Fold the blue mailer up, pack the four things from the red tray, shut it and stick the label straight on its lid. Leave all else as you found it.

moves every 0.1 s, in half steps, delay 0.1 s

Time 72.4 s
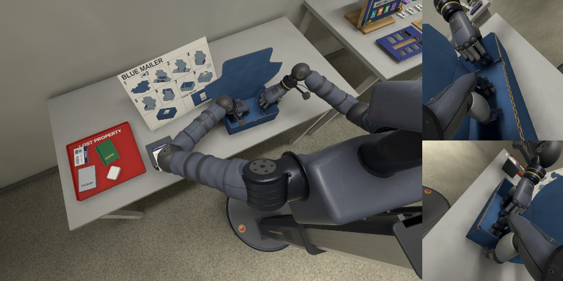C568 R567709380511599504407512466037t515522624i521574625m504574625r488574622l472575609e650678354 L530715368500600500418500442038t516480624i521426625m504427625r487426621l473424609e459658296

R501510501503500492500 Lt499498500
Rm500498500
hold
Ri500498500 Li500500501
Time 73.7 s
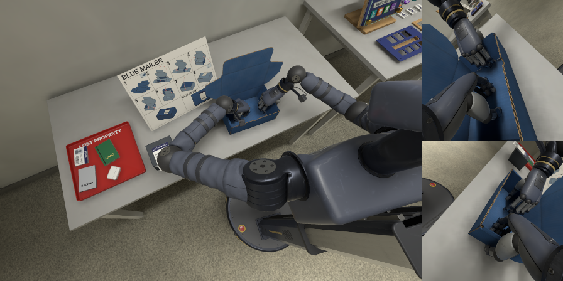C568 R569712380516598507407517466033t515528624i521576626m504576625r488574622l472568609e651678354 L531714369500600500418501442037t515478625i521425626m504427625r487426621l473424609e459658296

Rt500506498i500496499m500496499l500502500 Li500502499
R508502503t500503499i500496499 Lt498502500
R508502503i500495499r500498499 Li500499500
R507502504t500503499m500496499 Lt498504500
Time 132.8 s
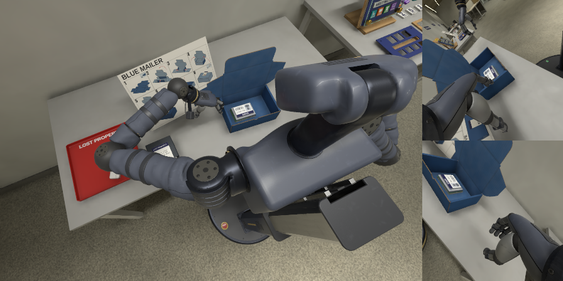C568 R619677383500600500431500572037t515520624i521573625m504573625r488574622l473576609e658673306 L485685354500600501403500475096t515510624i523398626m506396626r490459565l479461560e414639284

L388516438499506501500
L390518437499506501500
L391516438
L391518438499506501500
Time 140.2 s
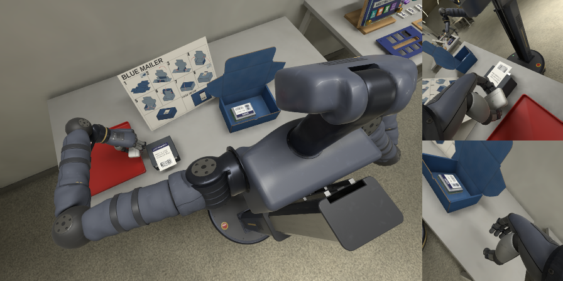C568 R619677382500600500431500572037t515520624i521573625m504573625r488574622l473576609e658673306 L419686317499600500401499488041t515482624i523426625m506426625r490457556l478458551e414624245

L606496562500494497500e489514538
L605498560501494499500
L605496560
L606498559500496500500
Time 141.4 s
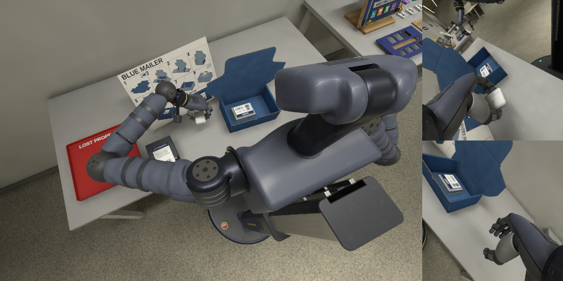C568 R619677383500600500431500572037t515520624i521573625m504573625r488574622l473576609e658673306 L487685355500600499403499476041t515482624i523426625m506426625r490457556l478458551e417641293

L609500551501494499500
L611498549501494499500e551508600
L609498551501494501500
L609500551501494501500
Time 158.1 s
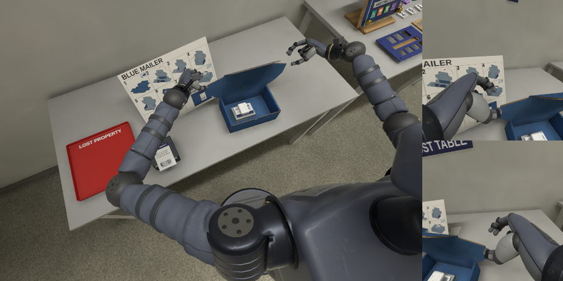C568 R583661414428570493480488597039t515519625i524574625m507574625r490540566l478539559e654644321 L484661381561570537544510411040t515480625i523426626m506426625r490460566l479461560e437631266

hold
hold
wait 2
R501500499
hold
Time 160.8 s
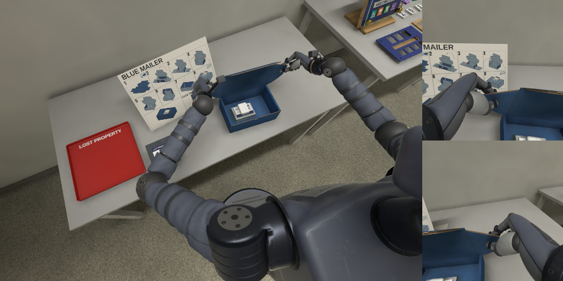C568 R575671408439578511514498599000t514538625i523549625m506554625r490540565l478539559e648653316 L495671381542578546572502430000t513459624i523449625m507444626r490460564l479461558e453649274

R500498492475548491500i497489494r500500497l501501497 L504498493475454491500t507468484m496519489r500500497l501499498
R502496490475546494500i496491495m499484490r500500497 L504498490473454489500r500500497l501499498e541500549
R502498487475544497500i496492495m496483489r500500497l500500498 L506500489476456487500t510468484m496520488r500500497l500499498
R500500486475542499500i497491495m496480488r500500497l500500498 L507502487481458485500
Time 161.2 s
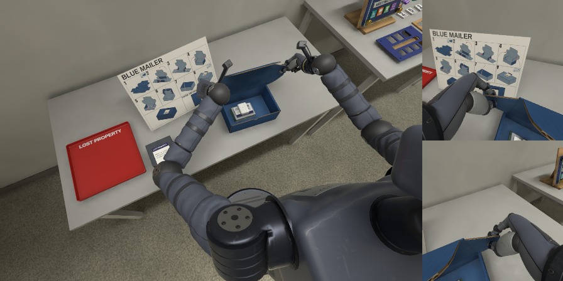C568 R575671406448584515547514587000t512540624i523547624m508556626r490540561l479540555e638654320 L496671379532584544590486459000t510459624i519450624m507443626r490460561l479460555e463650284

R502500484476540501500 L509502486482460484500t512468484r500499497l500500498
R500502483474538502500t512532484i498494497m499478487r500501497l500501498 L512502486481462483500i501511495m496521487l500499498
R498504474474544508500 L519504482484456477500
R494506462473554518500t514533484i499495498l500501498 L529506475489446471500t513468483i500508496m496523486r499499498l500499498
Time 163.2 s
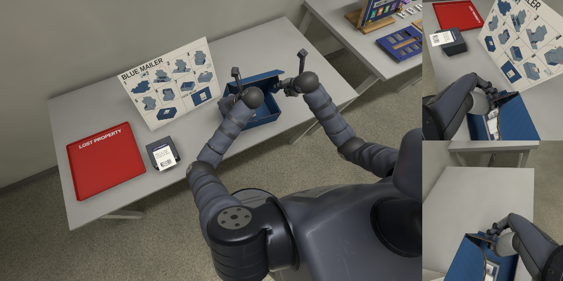C568 R568676386442569544581544539001t515539624i527552626m506559626r490543556l478542551e628670303 L514676368519569570588456519001t515459624i524446626m507440626r490457556l478458551e483665279

R501556466545490521500t509524490 L518558472548510512500t511476490m498520490e510556386
R503554475548488515500t508523490i496486494 L515558478545514515500t510477490e514548387
R505550482547484505500m497479489 L507552482538516522500m497520490e511534401
R499534487532484502500t507522491i495487495 L506538489525514518500t508477491m499519491e506518434
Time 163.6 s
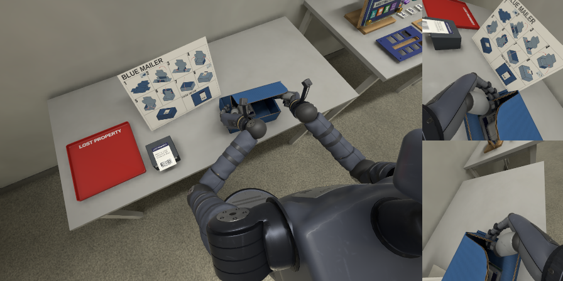C568 R571685380436546561576533555001t517539624i526553626m508557626r490543556l478542551e639675282 L515685362514545588594467502002t517460624i524445626m506441626r490457556l478458551e486675258

R496518493m498481489 Lt508478491i497512496m500518492e499506467
R493508498501492504500t506523491m500483491 L506508503503508497500t506478491m499519490
Ri497488495 Lt504478491i497512495m498519490
Rt506522491m501484491 Lt503479492m498517491
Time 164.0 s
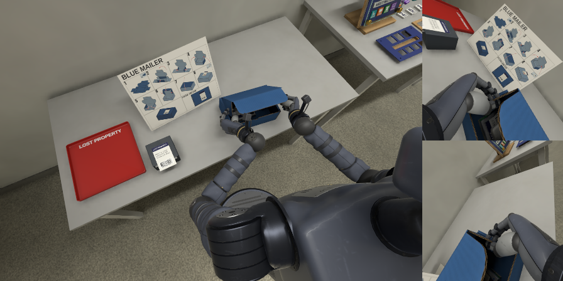C568 R571688380434539564575526561002t517538624i523553626m503557626r490543556l478542551e640675279 L515688361513540591596474498001t520460624i525445626m509443626r490457556l478458551e487676255

R497504500500490497500t506518494i499491496m502486493 L503502503500510503500t502483494i497509496m497515493e496502490
R501504501506488489500t506514496i499493497m503487494 L499502501501514513500t502486496i498507498m501512495e499504482
R501504501506488492500t503511497m503489495 L499502501501512513500t501488497i499506498m501510496
R501502501503492497500t500510497i498493498m500491496 L499502501500508506500t498489497i499505498
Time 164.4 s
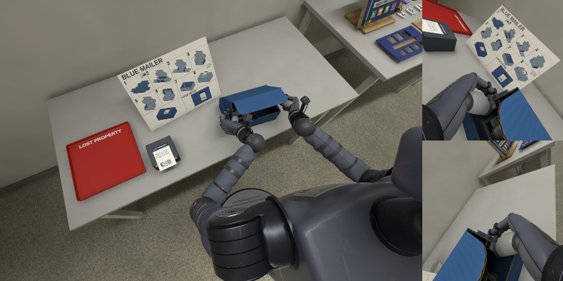C568 R571688379435541564574519564002t519537625i525554626m506555625r490543556l478542551e642675279 L515688361513541590598480495002t520462625i524445626m506444625r490457556l478458551e488677253

Rt499510497i498494498m500493497 Lt498489497m500507497
Rt498509497m500494497 L499502501t498490497
Rt499509498i498495498m500495498 Lt497491497i499504499m500506497
Rt500504499i500498499m499498499 Lr500500501l500500501
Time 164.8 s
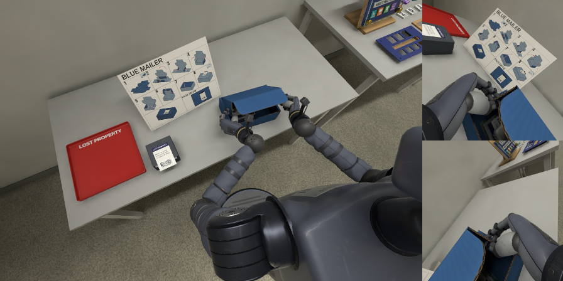C568 R571688379434541563573518565003t518536625i524554626m506554625r490543556l478542551e643675279 L515688361513541590598481494003t519463625i524445626m506444626r490457556l478458551e487677253

Rt501500500i501500500m499500500
Rt501499500i500502500m500502500 Ll501501501
Rt500498500i500503500m500503500 Lt497491498m500505498r500500501
Rt500498499i500504500m500504500 Ll501501501
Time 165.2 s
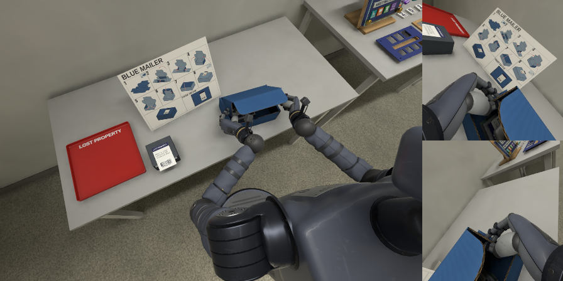C568 R571688379433541562573519566008t519533625i525556626m506556625r490543556l478542551e643674279 L515688361514541590598481494003t518463625i524445626m506444625r490458557l479459552e487677253

Rt499492499i499513500m500509500r500498502l500499501
Rt497482498i500517499m500517500r500498506l501497503 Lt497491497r500500501
Rt497477499i499520499m500519500r500500505l501498505
Rt498475500i499524500m500522501r500500503
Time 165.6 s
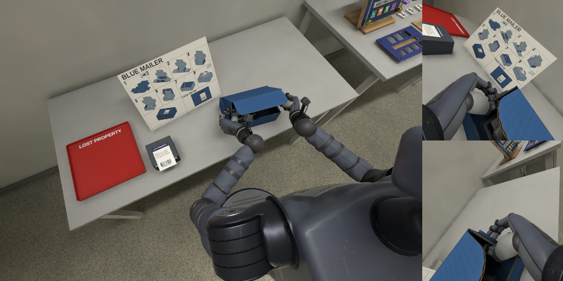C568 R571688379433541562573519566035t517520624i524571626m506570625r490541560l478540553e643674279 L515688361514541590598481494002t517462625i524445626m506444626r490458558l479459553e487677253

Rt499480501i499523500m500525500r500500502l500500502
Rt499487501i500517500r500500502l500500502
Rt499494500i500508499r500500502
Rr500500502l500500502
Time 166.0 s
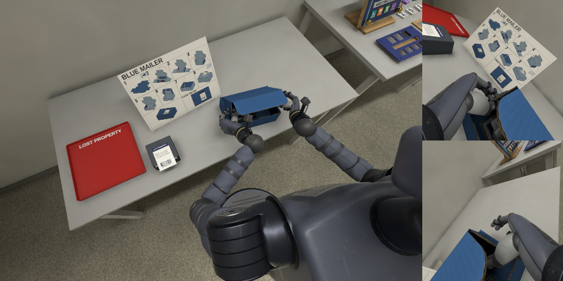C568 R571688379433541562572519566086t515496625i524597626m506597625r490541563l478540557e643674279 L515688361514541590598481494002t517462625i524445626m506444625r490458559l479459553e487677253

Rr500500502
R500498500l500500502
R502498496r500499501l501500501
R505494487r500499501l501500501
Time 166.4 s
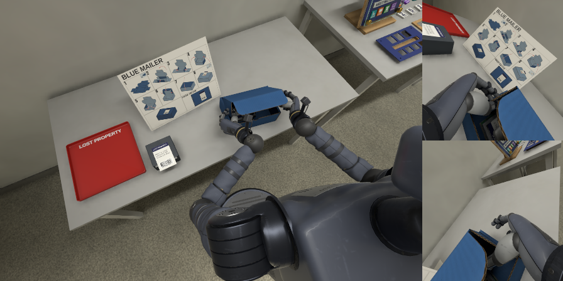C568 R571688379433541562572519566088t515495625i524598625m506598625r490541565l478540559e644674279 L515688361514541590598481494002t517462625i524445626m506444625r490458559l479459553e487677253

R508488476
R512480463e523494481
R515474452e530492474
R520470445e532492467
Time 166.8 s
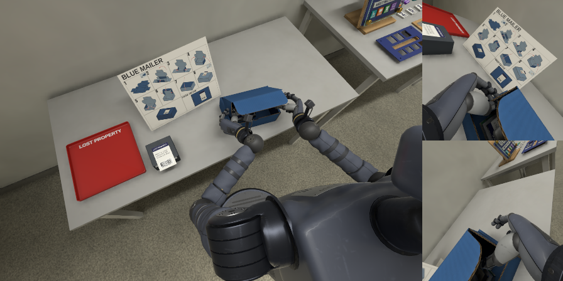C568 R574684372433541562573519566088t515495625i524598625m506598625r490540566l479540559e648673275 L515688361514541590598481494002t517462625i524445626m506444625r490458559l479459553e487676253

R521468441e533490463
R545460457495486489500
R575452483488468473500
R578440506485454461500
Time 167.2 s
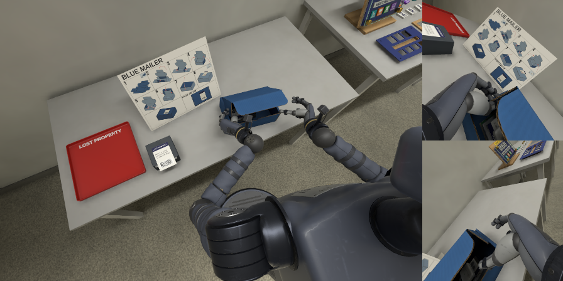C568 R586675362431553549564514575088t515495625i524598625m506598625r490540566l479540559e664665273 L515688361514541590598481493002t516462625i524445626m506444625r490458559l479459553e487677253

R552432517484448457500
R507430524483450459500e546412603
R461432529484454460500e476468611
R426438529484454460500e429494629
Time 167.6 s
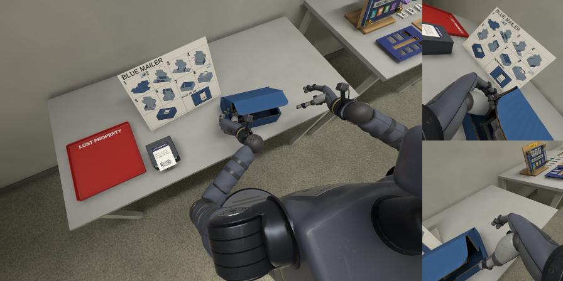C568 R587663366436574522541509591088t515495625i524598625m506598625r490540566l479540559e675647295 L515688361515541590598481493002t516461625i524445626m506444625r490458559l479459553e487677253

R402450525483450459500
R386464517481448457500
R375482506483446456500
R368498498484446457500
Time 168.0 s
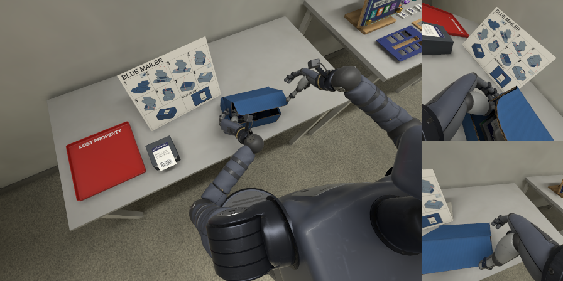C568 R565656368461591490508514599088t515495625i524598625m506598625r490540566l479540559e651644323 L515688361515541590598481493002t516461625i524445626m506444625r490458559l479459553e487677253

R368514498484448457500 Lt497493498i499505498m500504498
R377524499485452459500
R397530502488458464500
R419530505489466471500e402462525
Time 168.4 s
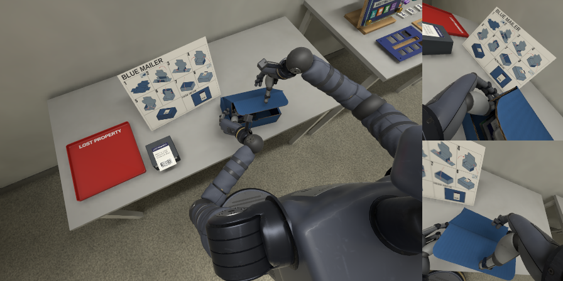C568 R541661367497596471479527594088t515495625i524598625m506598625r490540566l479540559e621636336 L515688361515541590598481493002t515462625i524446626m506445625r490458559l479459553e487677253

R442526506492476480500e432460518
R463518505496484487500e460466513
R483508502e484482507
hold
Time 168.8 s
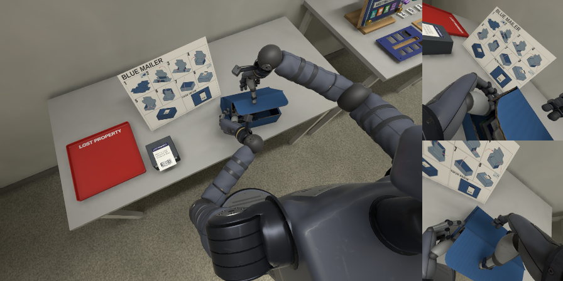C568 R532665368512594468470534589088t515495625i524598625m506598625r490540566l479540559e610629340 L515688361515541590598481493002t515462625i525446626m506445625r490458559l479459553e487677253

hold
hold
R502508493500508500500 Lt499495499i499503499m500502499
R503516489500512500500 Lt500499500i500501500m500501500
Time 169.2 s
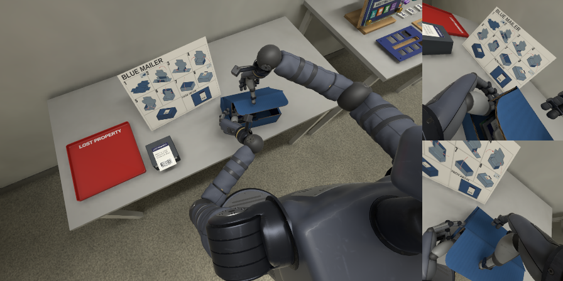C568 R532665368510594467472534590088t515495625i524598625m506598625r490540566l479540559e610630339 L515688361515541590598481493002t515462625i524446626m506444625r490458559l479459553e487677253

R503516489500508500500 L501498499t500501500i500499500m500499500
R502510496 L503496494t500502500i500498500m500498500
R501506499 L505492485t500503500i500496500m500496500
R501504499 L506486472t500505500i500494500m500495500r500500501l500500501
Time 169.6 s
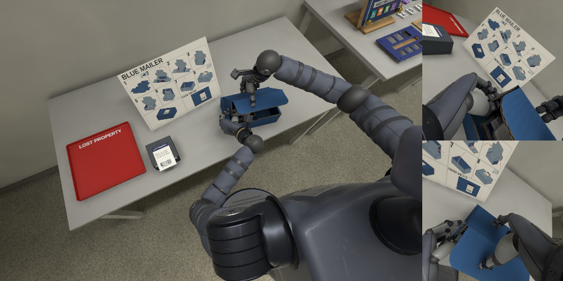C568 R533668366509594467476534591088t515495625i524598625m506598625r490540566l479540559e611632339 L516688359515541590598481492008t515465625i525443626m506442625r490458559l479459553e487677251

R500504497 L511478459t500512499i500487499m500487499r500500502l500501503
L515472447t500519499i499484500m500481500r500500503l500501504
Rt501501500 L517468440t500524499i499479500m500479500r499500503l500501504
R500500500 L508468442499504501500t500520500i499480500m500482500
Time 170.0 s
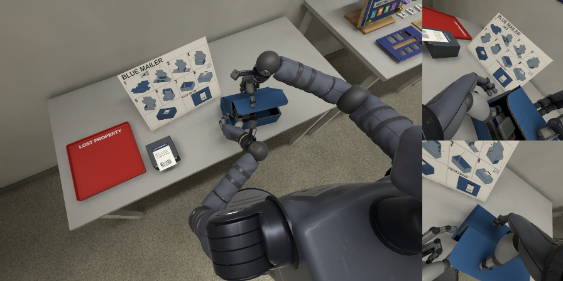C568 R533668366509594467476534591088t515495625i524598625m506598625r490540566l479540559e611632339 L518682349515541590598481492046t515484624i524424626m506422625r490458562l478461557e487678244

L475476465484522507500m500489500r500500502l500500502e437480480
L438484493469542513500r500500502e381456500
L418486507461554518500e357434509
L416488511460556519500r500501501l501500501e360418515
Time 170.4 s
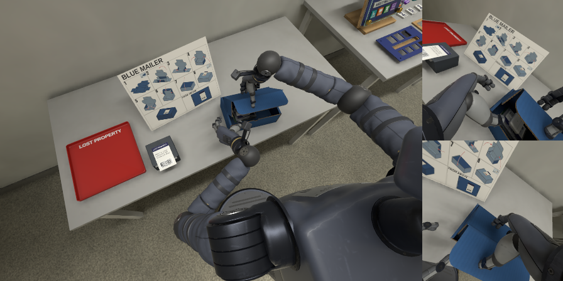C568 R533668366509594467476534591088t515495624i524598625m506598625r490540566l479540559e611632339 L509679344532559574594486470070t515496625i524411625m507411625r490458564l478461559e467670243

L425492517464558518500r500501501e372406520
L436498528469560516500e392402523
L449508548476564515500r500501501
Rt499500500 L459518567481566512500
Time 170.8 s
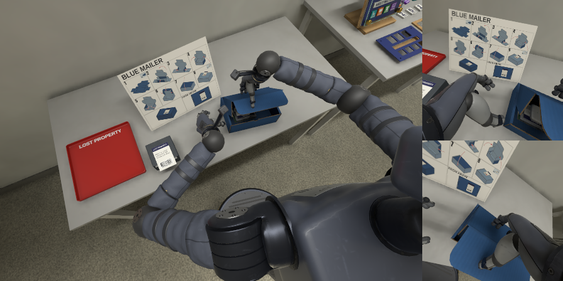C568 R533668366509594467476534591087t516496624i524598625m506598625r490540566l479540559e611632339 L496679349549577540575487435070t515496625i524411625m507411625r490459565l479461560e444650248

L467528578486568508500
L471530586489568505500
L478530584493568507500
L484528579497566508500
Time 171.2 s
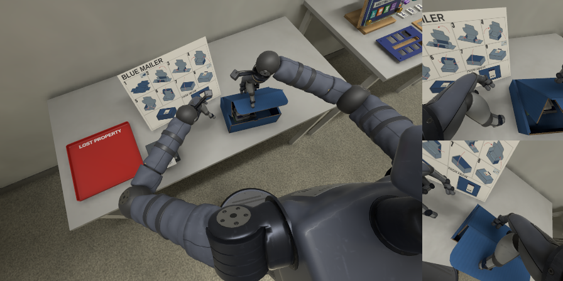C568 R533668366509594467476534591088t515495624i524598625m506598625r490540566l479540559e611632339 L489685365556583507536483408070t515496625i524411625m507411625r490460566l479461560e442641264

L496532568501566510500
L509534558507568513500
L519536549512570513500
L523536542517568515500
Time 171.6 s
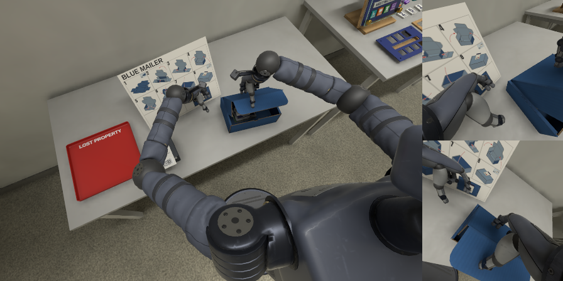C568 R533668366509594467476534591088t515495624i524598625m506598625r490540566l479540559e611632339 L489692377546587484489488401070t515496625i524411625m507411625r490460566l479461560e452640282

L525536537521566516500
L528536535527564516500
L537534531536554518500
L545532526548540521500
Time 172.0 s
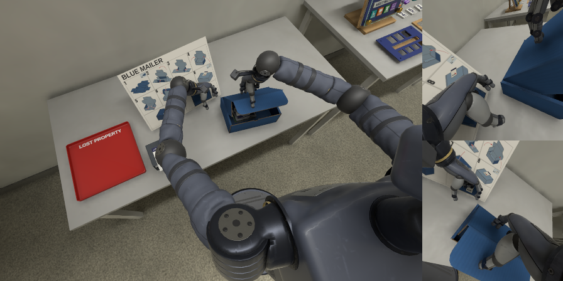C568 R533668366509594467476534591088t515495624i524598625m506598625r490540566l479540559e611632339 L495700385529595484447502415070t515496625i524411625m507411625r490460566l479461560e466641296

Rt500501500 L544528514549522520500
L539518507546508514500
L530510502538502508500
L521506502527500505500
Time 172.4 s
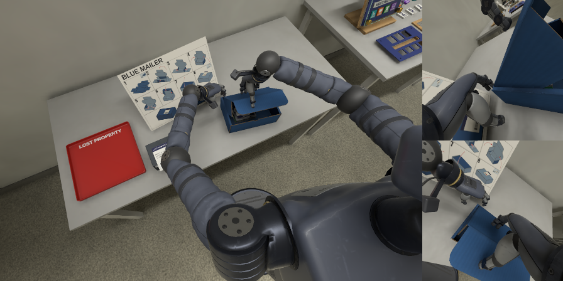C568 R533668366509594467476534591087t515496624i524598625m506598625r490540566l479540559e611632339 L503704388518597514438522425070t515496625i524411625m507411625r490460566l479461560e466649288

L513504502514498503500
hold
L500500500501500499500
hold
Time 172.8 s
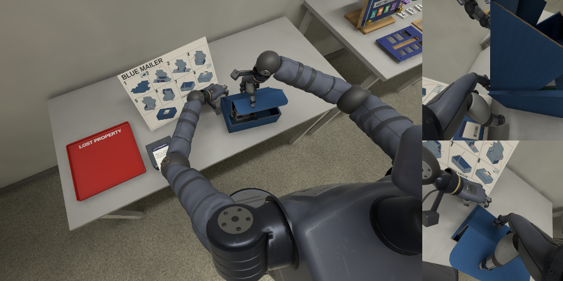C568 R533668366509594467476534591088t515495624i524598625m506598625r490540566l479540559e611632339 L505704389516597520438526426070t515496625i524411625m507411625r490460566l479461560e465650286

hold
R498490504 L507500490
R497484508 L510502482
R497488508 L507502482
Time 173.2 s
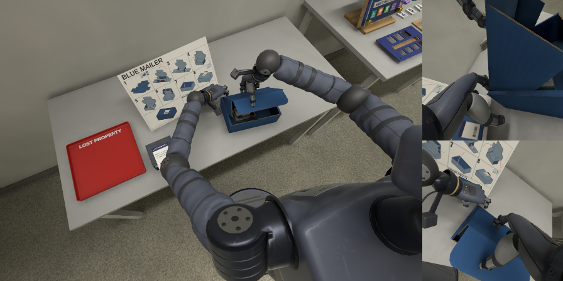C568 R532666367509594467476534591087t515496624i524598625m506598625r490540566l479540559e610631339 L506705386517597520438526426070t515496625i524411625m507411625r490460566l479461560e464651285

R499502501 L505502487
R502520496 L503500494
R503534492 Le493494501
R503536494507502502500 Li501500500
